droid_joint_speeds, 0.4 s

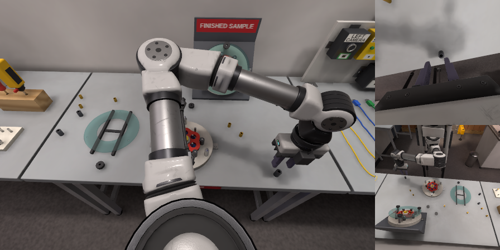R joints -19 106 88 128 75 82 -109, 498 -273 80, 0 0 -100, 1 -100 0, 34. Torso joints 623. Base. Head 3 50. Camera 246 3 549, 64 3 -77, 5 -100 0

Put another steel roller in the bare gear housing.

[0.09, -0.04, 0.11, -0.02, 0.09, -0.06, -0.05, 0.69, 0.000, 0.000, 0.000, 0.000, 0.00, 0.00]
